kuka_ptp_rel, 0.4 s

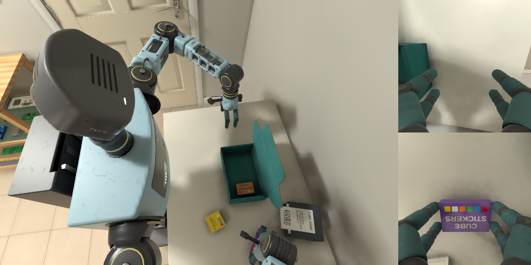R joints 86 64 -112 116 76 -67 -1, 400 -258 840, 0 0 -100, 57 82 0, 78, tips 18 -45 131, 19 49 131, -19 49 131, -19 -45 131. L joints 67 76 -79 125 84 -78 -42, 380 259 914, 0 -14 -99, 0 99 -14, 83, tips 18 50 131, 19 -49 131, -19 -49 131, -19 49 131. Torso joints 716. Base. Camera 230 -209 1659, 1 48 -88, 99 -12 -6

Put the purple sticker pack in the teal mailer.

R: PTP_REL {A1 4.34, A2 2.03, A3 4.70, A4 6.40, A5 4.44, A6 -7.57, A7 20.69}
R: GRIP(59.5)
R: SET_thumb({thumb_x 0.0, thumb_y 8.7, thumb_z -0.1})
R: SET_index({index_x 0.0, index_y -13.7, index_z -0.2})
R: SET_middle({middle_x 0.0, middle_y -14.9, middle_z 0.0})
R: SET_ring({ring_x 0.0, ring_y 11.7, ring_z -0.1})
L: PTP_REL {A1 0.01, A2 -0.10, A3 0.00, A4 -0.14, A5 0.02, A6 -0.03, A7 -0.05}
L: GRIP(83.2)
